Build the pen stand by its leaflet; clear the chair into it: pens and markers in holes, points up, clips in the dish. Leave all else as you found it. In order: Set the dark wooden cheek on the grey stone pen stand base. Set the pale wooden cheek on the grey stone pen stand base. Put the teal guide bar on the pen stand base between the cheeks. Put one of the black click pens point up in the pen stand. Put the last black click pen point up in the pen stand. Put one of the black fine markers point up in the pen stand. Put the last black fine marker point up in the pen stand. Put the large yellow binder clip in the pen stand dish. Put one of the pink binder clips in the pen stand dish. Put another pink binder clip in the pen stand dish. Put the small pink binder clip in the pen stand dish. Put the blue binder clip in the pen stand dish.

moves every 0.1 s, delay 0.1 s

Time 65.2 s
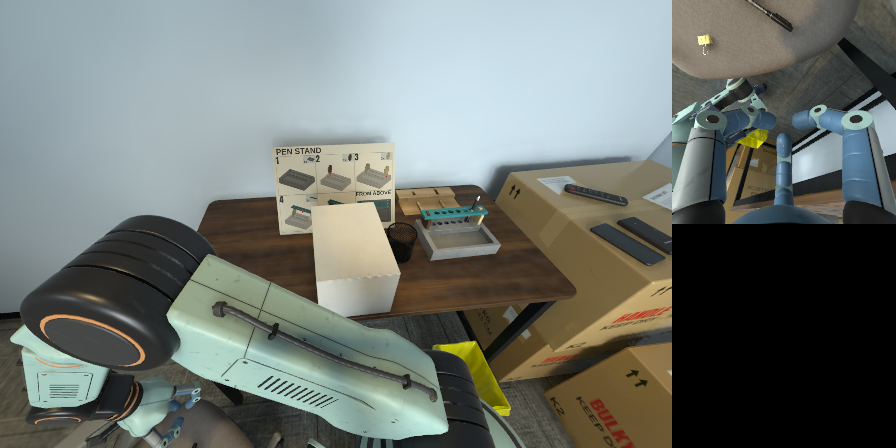C543 R416674282524597509485494599021t500482632i516510633m484510633e459549280 E442542

R465539457494498505500
R463538459494499507500
R460536462493500510500
R458534465493501511500
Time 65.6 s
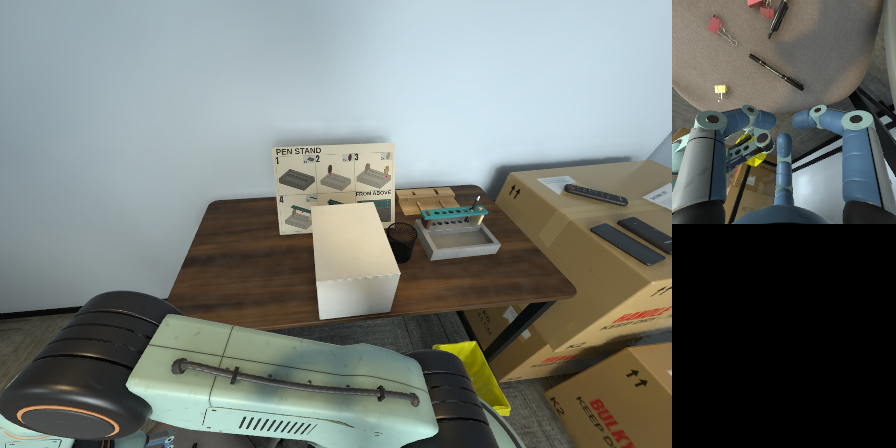C543 R402691262519598503481501598021t500482632i516510633m484510633e449566271 E442542

R457531469494502512500
R457530472494502512500
R462527480495503512500
R468525486495503511500
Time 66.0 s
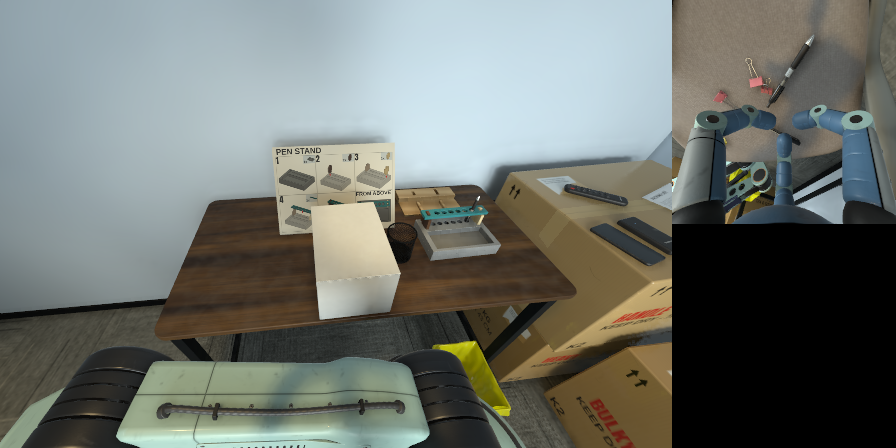C543 R384704248504600493482507598021t500482632i516510633m484510633e444583265 E442542

R476523491496502508500
R484522496498501506500
R492517500499501504500
R496510501
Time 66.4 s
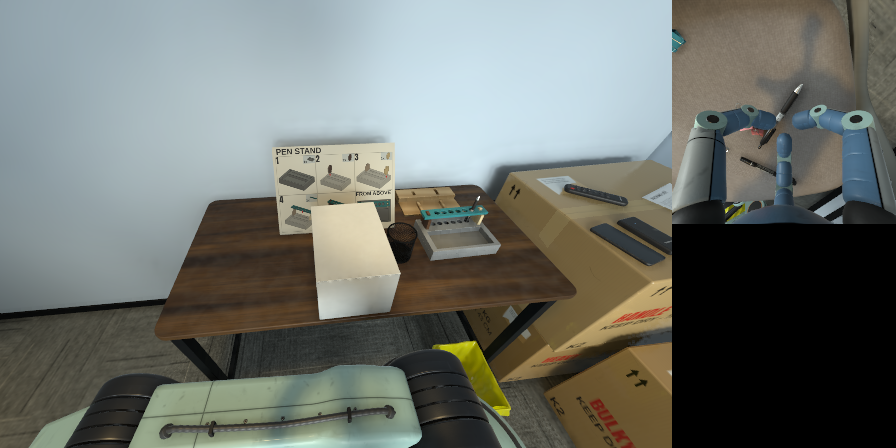C543 R374714242494599488484510598021t500482632i516510633m484510633e443595263 E442542

R499505501
hold
hold
hold
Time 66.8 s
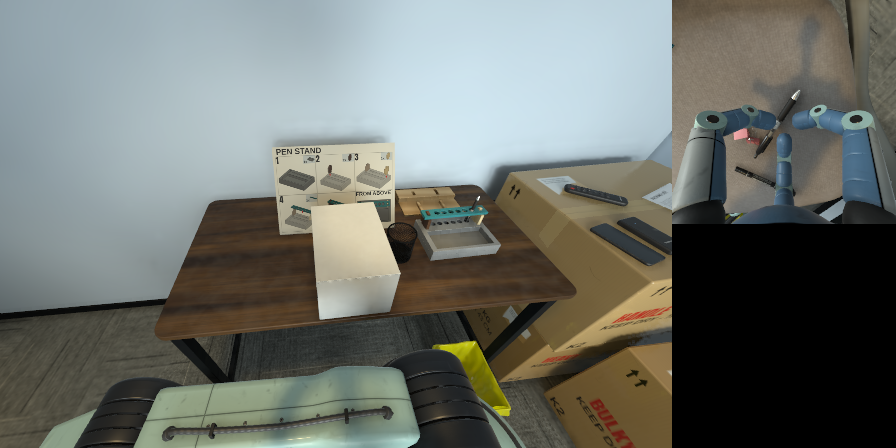C543 R373716242492599488484511598021t500482632i516510633m484510633e443598263 E442542

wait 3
R499500501
hold
R500500500
hold
R500501500t500494500i505503500m495503500
R498508501
